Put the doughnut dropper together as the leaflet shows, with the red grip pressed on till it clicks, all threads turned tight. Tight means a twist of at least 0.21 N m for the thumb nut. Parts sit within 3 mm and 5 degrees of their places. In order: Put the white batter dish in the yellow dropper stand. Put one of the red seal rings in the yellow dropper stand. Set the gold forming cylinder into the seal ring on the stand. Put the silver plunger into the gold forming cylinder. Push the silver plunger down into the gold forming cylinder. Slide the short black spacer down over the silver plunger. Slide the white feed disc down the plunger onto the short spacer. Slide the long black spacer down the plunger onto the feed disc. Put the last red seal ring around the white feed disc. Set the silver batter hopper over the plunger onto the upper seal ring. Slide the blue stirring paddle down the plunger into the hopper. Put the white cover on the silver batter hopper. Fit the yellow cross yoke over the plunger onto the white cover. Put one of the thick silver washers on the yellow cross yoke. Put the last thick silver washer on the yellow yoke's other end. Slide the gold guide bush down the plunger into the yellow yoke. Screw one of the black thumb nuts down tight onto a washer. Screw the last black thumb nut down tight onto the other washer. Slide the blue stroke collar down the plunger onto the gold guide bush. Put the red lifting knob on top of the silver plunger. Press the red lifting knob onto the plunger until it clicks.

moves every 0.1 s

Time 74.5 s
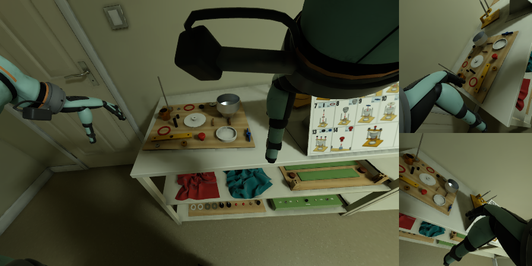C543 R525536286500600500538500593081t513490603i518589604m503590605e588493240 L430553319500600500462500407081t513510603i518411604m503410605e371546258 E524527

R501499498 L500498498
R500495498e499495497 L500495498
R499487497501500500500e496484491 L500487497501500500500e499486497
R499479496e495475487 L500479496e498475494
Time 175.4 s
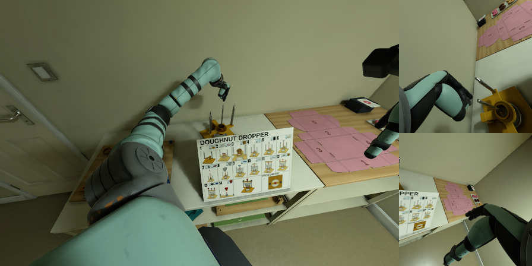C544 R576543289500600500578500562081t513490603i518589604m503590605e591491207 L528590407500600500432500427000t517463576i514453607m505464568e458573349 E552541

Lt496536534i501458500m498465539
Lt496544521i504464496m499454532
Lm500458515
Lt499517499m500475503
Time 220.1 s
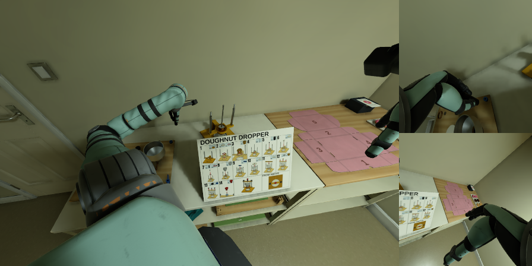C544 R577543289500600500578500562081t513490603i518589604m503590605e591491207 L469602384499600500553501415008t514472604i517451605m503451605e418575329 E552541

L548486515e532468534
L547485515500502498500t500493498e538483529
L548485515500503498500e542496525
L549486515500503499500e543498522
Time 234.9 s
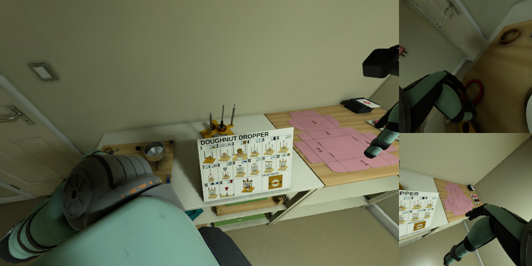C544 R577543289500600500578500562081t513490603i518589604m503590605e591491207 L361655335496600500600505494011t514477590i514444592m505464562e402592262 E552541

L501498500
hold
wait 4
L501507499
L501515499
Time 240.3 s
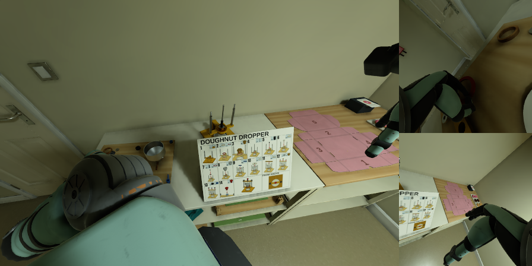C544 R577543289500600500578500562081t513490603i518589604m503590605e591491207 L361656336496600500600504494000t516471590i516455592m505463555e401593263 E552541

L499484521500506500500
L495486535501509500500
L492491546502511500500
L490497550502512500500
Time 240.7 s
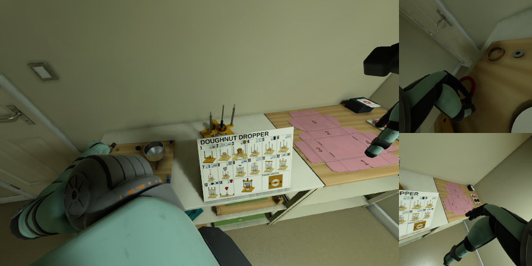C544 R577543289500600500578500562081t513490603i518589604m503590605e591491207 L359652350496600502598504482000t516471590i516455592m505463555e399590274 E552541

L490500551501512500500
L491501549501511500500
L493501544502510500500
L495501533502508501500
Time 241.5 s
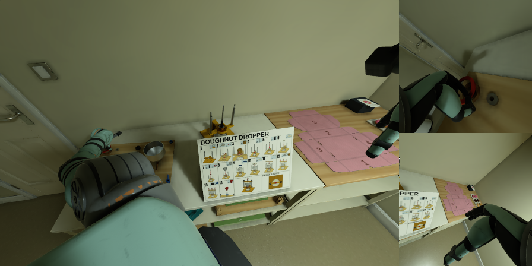C544 R577543289500600500578500562081t513490603i518589604m503590605e591491207 L353654379497600504592504461000t516471590i516455592m505463555e405588302 E552541

hold
hold
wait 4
L500502500499500498500
L500505501498500495500
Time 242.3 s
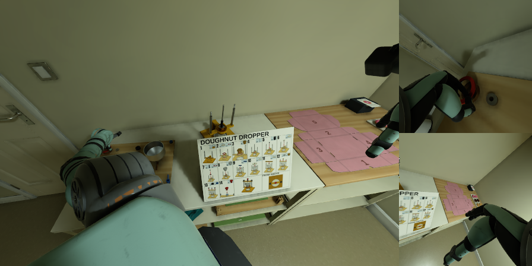C544 R577543289500600500578500562081t513490603i518589604m503590605e591491207 L353655379498600504592503461000t516471590i516455592m505463555e405589303 E552541

L500505501498500496500
L500504499499500498500
L501503499
L501502499
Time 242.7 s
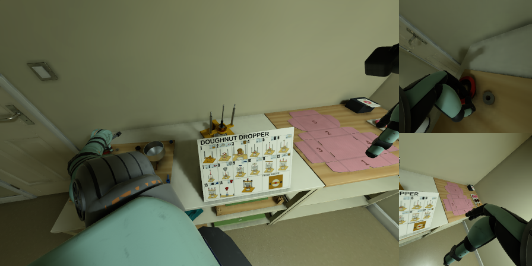C544 R577543289500600500578500562081t513490603i518589604m503590605e591491207 L353658379502600502592499461000t516471590i516455592m505463555e408589307 E552541

hold
hold
hold
Lt499498499i500502499
Lt500499500i500501500
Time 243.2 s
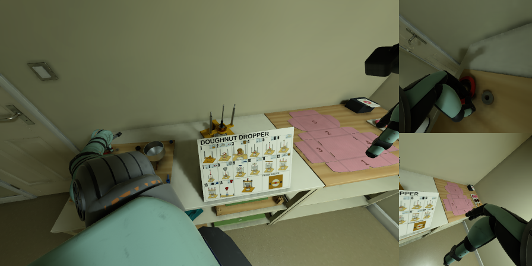C544 R577543289500600500578500562081t513490603i518589604m503590605e591491207 L353658379502600502592499461000t515471590i516455592m505463555e408589307 E552541

Lt500501500i500499500
Lt501502500i500498500
L500498498500500499500t500503500i499497500
Lt500506500i499492500m500501502
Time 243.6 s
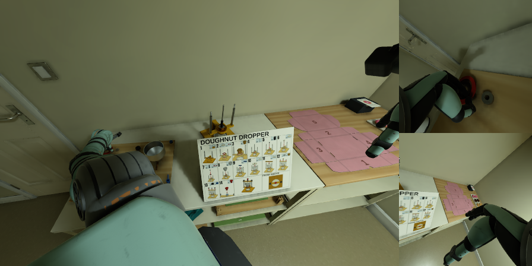C544 R577543289500600500578500562081t513490603i518589604m503590605e591491207 L353658379503600502592498461002t516473590i516453592m505463555e408589307 E552541

L501498499t499503500m500501504
Lt499501500m500500504
Lm500500504
Lm500500502
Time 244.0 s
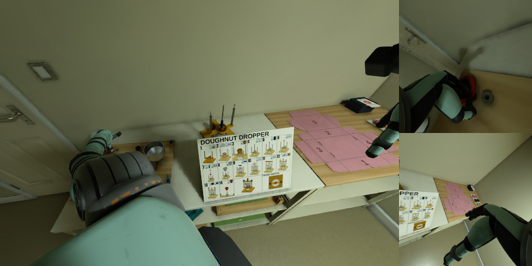C544 R577543289500600500578500562081t513490603i518589604m503590605e591491207 L353658379503600502592498461007t515475590i515446592m505464560e408589307 E552541

Lm500500502
Lm500500502
L500494499
L500487499
L501484498
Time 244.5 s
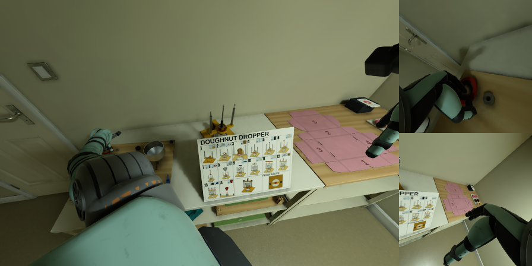C544 R577543289500600500578500562081t513490603i518589604m503590605e591491207 L353656379503600502592498461007t515475590i515446592m505464562e407588306 E552541

L501485498
L500489498
L499493499
L499496499
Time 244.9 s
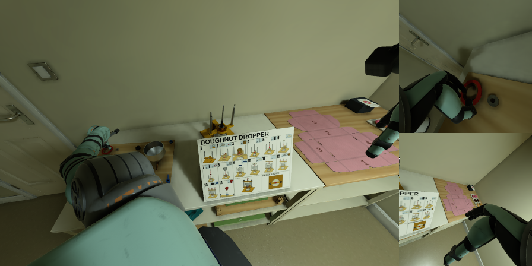C544 R577543289500600500578500562081t513490603i518589604m503590605e591491207 L353652379503600502592498461007t515475590i515446592m505464562e405587304 E552541

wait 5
L500498498
hold
hold
hold
Lt500502503i499496504
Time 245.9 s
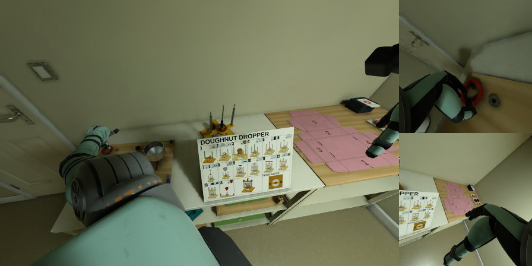C544 R577543289500600500578500562081t513490603i518589604m503590605e591491207 L353652379503600502592498461007t515475590i515446592m505464562e405586304 E552541

Lt500512511i498485512
Lt499524514i498473513
Lt500530510i499473507
Lt499523503i500480500
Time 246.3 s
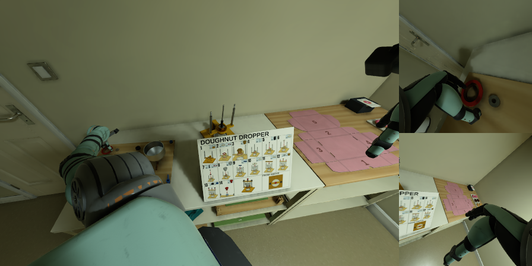C544 R577543289500600500578500562081t513490603i518589604m503590605e591491207 L353652379503600502592498461042t514497605i512420606m505464562e405586304 E552541

Lt499514499
hold
Lt499503499
L500498499501500500500t499497501i500504501
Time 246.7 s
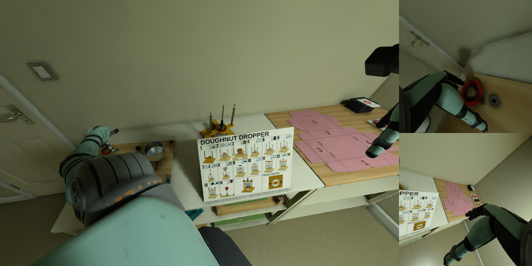C544 R577543289500600500578500562081t513490603i518589604m503590605e591491207 L353652379503600502592498461060t513510603i512411604m505464562e405586304 E552541

L498497498504500499500t499495501i500507502
L496496497507500498500t499497501i500503501
L494496496511500496500t500499500
L493495495514500495500
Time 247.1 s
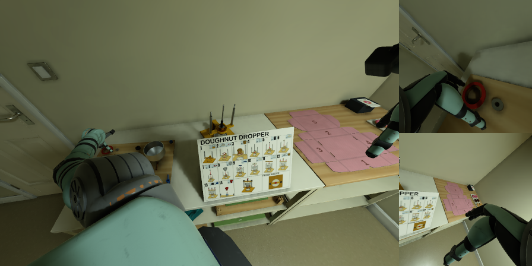C544 R577543289500600500578500562081t513490603i518589604m503590605e591491207 L351651379508599515592499460055t513507604i512415605m505464562e403587300 E552541

L492494495515500495500
L490494495515500495500
L491496495514500495500
L493497496512500496500
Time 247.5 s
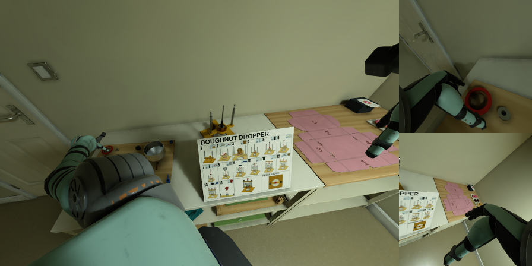C544 R577543289500600500578500562081t513490603i518589604m503590605e591491207 L347649378515592536592501461055t513507604i512415605m505464562e401588294 E552541

L496497497508500498500
L498498498505500499500
L499499498503500499500
L499500499
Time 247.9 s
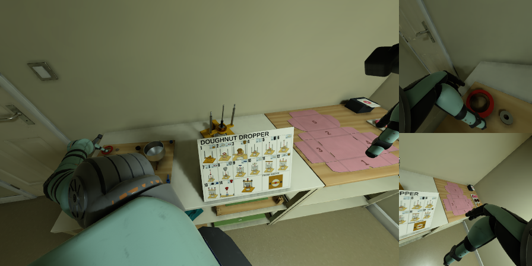C544 R577543289500600500578500562081t513490603i518589604m503590605e591491207 L346649377516589542592502461055t513507604i512415605m505464562e402589292 E552541

hold
hold
L501498499
hold
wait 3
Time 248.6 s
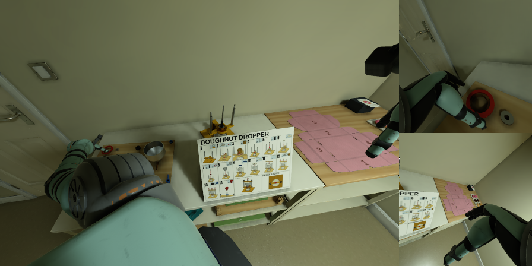C544 R577543289500600500578500562081t513490603i518589604m503590605e591491207 L346649377516589542592502461055t513507604i512415605m505464562e402590292 E552541

L503506503
L505513507
L505514507
L504510506
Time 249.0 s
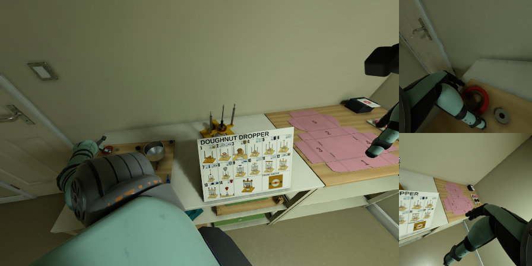C544 R577543289500600500578500562081t513490603i518589604m503590605e591491207 L347655380517589542592501460055t513507604i512415605m505464562e405591298 E552541

L502506503
L501503501
hold
L501498499
hold
